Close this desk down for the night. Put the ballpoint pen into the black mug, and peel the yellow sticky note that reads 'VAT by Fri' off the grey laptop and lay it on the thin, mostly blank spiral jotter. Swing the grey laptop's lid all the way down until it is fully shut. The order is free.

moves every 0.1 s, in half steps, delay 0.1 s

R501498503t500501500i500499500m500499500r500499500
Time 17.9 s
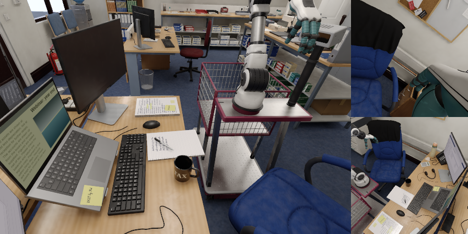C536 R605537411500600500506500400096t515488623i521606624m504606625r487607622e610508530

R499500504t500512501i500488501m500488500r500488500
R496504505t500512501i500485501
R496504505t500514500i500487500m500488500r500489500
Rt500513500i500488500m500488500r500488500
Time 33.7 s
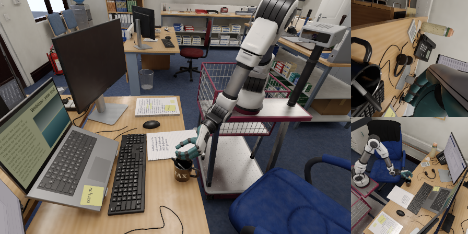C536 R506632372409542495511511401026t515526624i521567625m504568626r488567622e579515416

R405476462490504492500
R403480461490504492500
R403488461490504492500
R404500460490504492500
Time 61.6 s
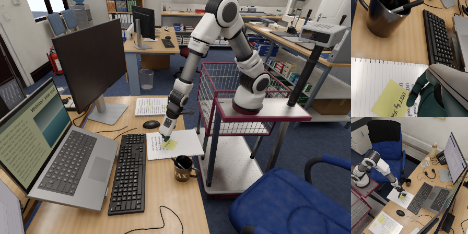C536 R495660425500592539450534421035t500497623i520551608m507545563r490543556e545518448

R444404496489510509500t497494498
R440408491486512510500t498496498
R435412485485512512500
R430418481485514514500
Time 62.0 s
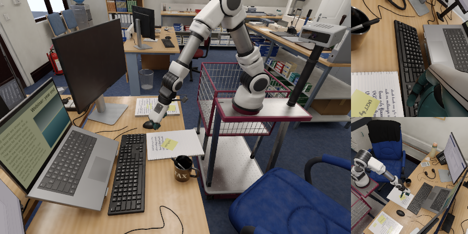C536 R482640423496595531441523423042t497490621i520551608m507545563r490543556e550511462

R427422478482514515500t500499500
R426424475482516517500
R426428475482516517500
R425428473480516516500
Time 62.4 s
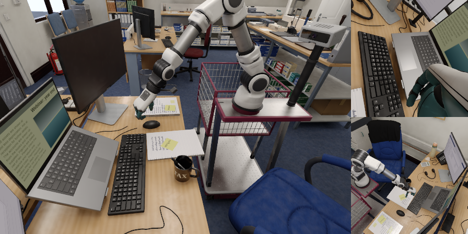C536 R466623417488597520431506428044t496489620i520551608m507545563r490543556e553509465

R424430475480516516500
R423428472481518519500
R425430473481518519500
R427430473481516519500
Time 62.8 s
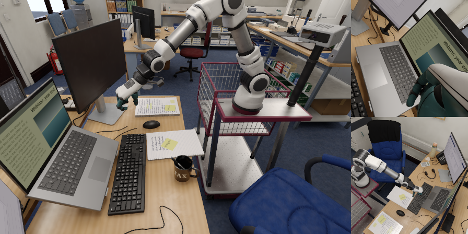C536 R448608410478597508422487438044t497489620i520551608m507545563r490543556e552510463

R422428474481516519500
R425428473482516517500
R423428472482516517500
R427428473481516519500
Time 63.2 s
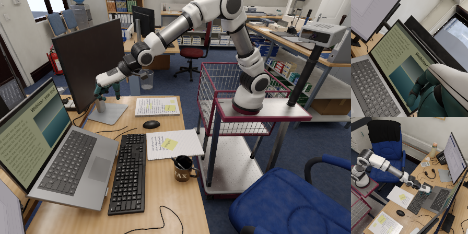C536 R428592402465594497418468453044t497489620i520551608m507545563r490543556e549514454

R425428471481518519500
R425428471481518519500
R423428472481518519500
R422430474481518519500
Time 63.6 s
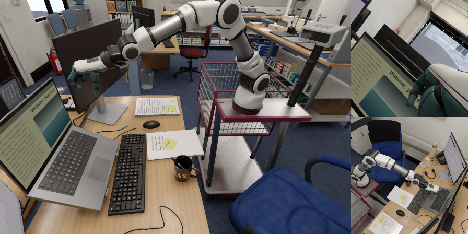C536 R413578396454588490418453467044t497489620i520551608m507545563r490543556e546518446

R429434474482516517500
R459458484488510511500
R489484496
hold
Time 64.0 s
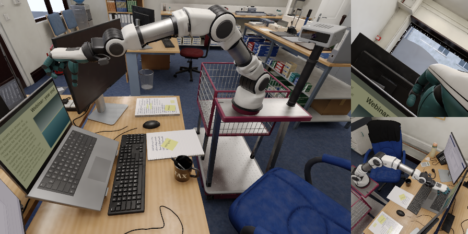C536 R400567391445582486420443480044t497489620i520551608m507545563r490543556e541527436

R503498503501500503500
R503496503
hold
hold
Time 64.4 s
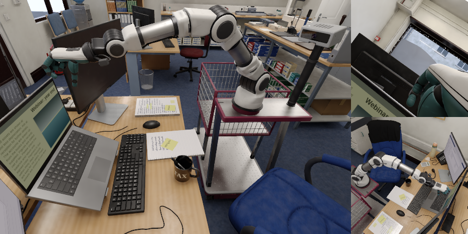C536 R400567391444582486421443480044t497489620i520551608m507545563r490543556e541527435

hold
Rt505502502i500504503m500500501
Rt537519507i499522511m500496514r500497506
R501496503t564545498i501554511m497514549r499499535
Rt566570478i505576492m496565559r496534561
Rt535580457i507560482m498608521r493592542
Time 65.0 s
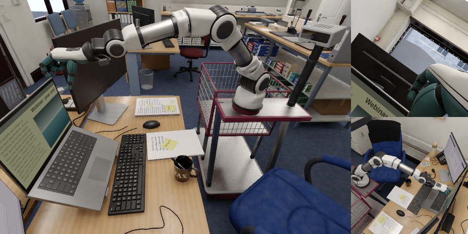C536 R400568391444582486421443480036t536508627i519578620m506541585r490538568e541527435

Rt494571456m501589487r494595507
Ri502510492
Rt484517490i501500499m501510492r500516490
Rt495503499i499483509m500492506r500500499
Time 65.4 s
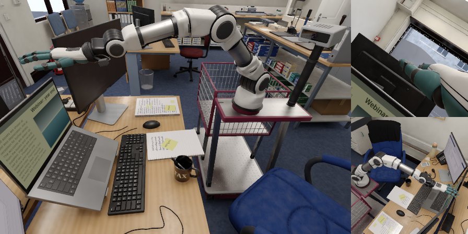C536 R400567391444582486421443480030t564599576i526638602m504649606r483635607e541527435

Rt502497502i498461511m500467516r501481509
Rt501497503i498455501m500449509r503459509
Rt503496503i498465493m500455498r503451499
Rt504496502i499483494m500472494r502464492
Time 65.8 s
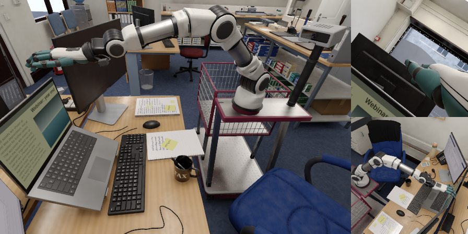C536 R400568391444582486421443480000t560600577i524599612m505615619r485615614e541527435

Ri500493497
Rm500492497r500495497
Rt501499501
R487502502
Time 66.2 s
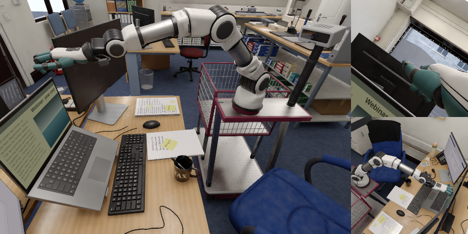C536 R400568391444582486421443480000t564596579i523581605m505586613r487579606e541527435

R456512498
R437522498
R437532500
R455538502
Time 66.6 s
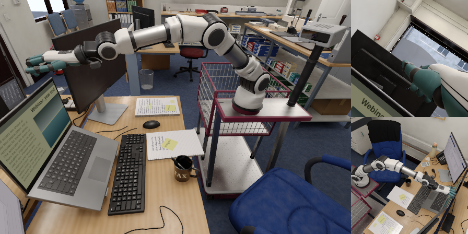C536 R390572391445582487420443480000t564595580i523581605m505584611r487578606e529540436

R480544502
R497550501
R508552503
R516540503
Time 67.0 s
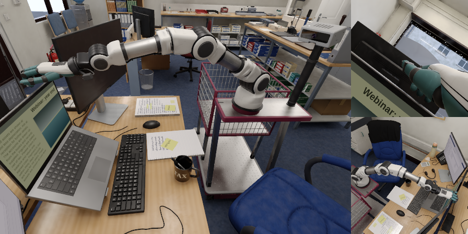C536 R386583390444582486420443480000t564595580i523581605m505584611r487578606e527545434

R524518504
R545500504
R574498506i499497499
R590504509501500498500
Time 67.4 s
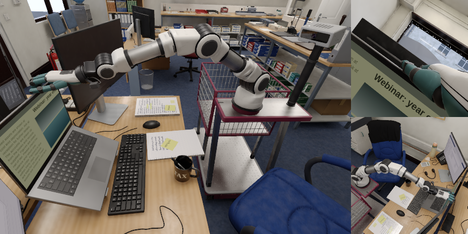C536 R391587391444582486421442480000t564595580i523583605m505584611r487578606e531540432

R592512509501500496500i500496499
R590520509i500496499
R588528508i500496499
R584538507501500496500i500496499
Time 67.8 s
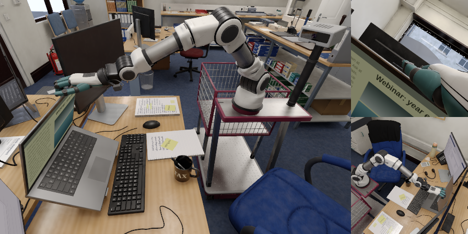C536 R410590392445583486420443480000t564595580i523581605m505584611r487578606e546527428

R577544509
R573550508e536492474
R568558506501500498500e529500470
R559562505501500496500e517508474
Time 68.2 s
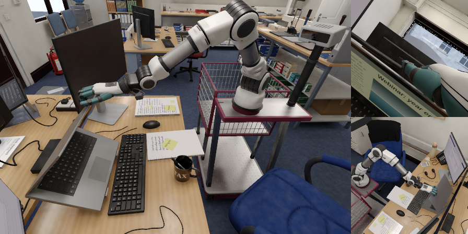C536 R427601393446583487419445480000t564595580i523579605m505584611r487578606e556522423

R552568507i500499500e509514473
R547572505
R539578504501500498500
R530580504501500496500i500499500
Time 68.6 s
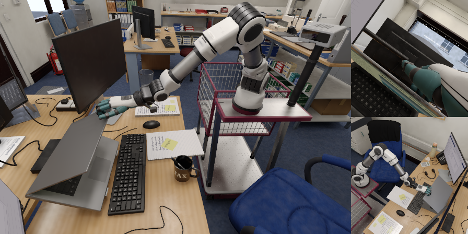C536 R438616394448584487418446480000t564595580i523579605m505584611r487578606e559525417

R522582503i500501500
R514580503499500497500
R506582502
R497582503501500498500m500500501
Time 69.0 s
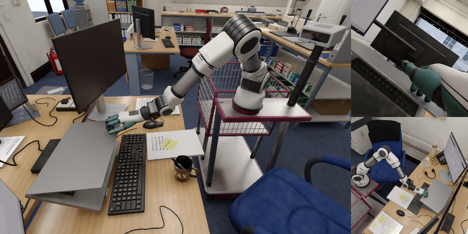C536 R443637394449585487417448480000t564595580i523580604m505584611r487578606e553536410

R491582501
R485572501501500498500
R483556501501500498500
R485544499
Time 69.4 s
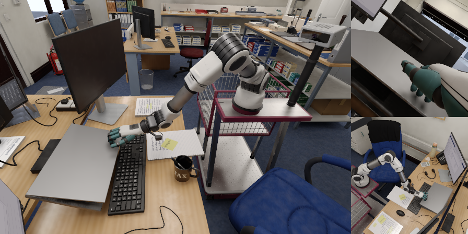C536 R441654394451586488416449479000t564595580i523580604m505584611r487578606e545549406

R487530500m501500500
R489520501
R489518503
R491514501m500501500
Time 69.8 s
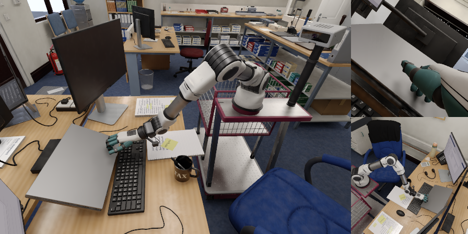C536 R438661394451586488416449479000t564595580i523580604m505584611r487578606e542555405

hold
R499502502501500498500
Rm499502502
Rm499502503
R506484506
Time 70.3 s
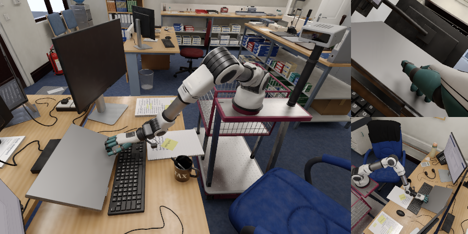C536 R437662394451586488416449479000t564595580i523580604m505583609r487578606e542556405

R518456515m499502504
R525430519m500500501
R529422520m500499499
R528422522
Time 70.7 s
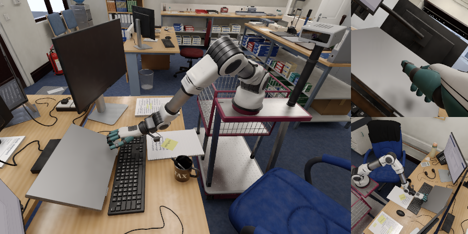C536 R441652397451586488416450479000t564595580i523580604m504585612r487578606e545548407

R529426520
R529422520
R529424520
R523440518
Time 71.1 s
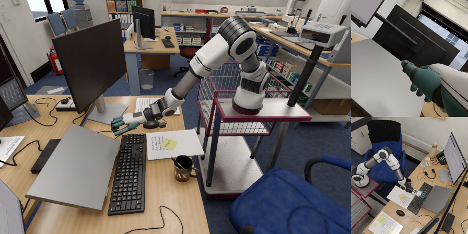C536 R447635402451586488416450479000t564595580i523580604m504584611r487578606e555530415

R511470510
hold
hold
hold
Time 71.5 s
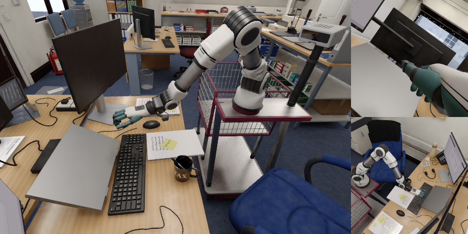C536 R449631403451587488416450479000t564595580i523580604m504584611r487578606e557527417

hold
hold
hold
hold
